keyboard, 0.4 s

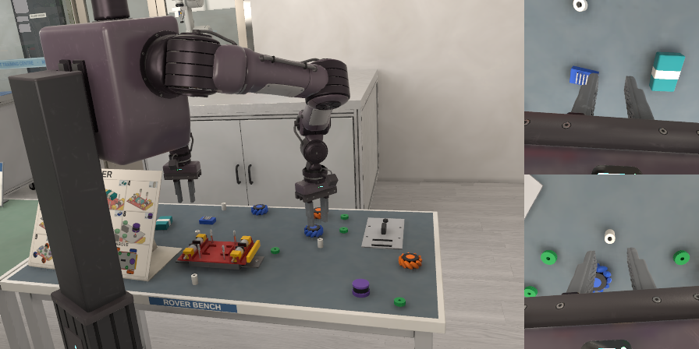R 105 596 1319, 0 100 -1, -86 -1 -50, 36. L -298 577 1526, 0 100 0, -98 0 18, 31. Base. Camera 1482, -3 32 95, 100 9 0

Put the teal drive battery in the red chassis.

R> f16 L> a77 f29 w28 q2
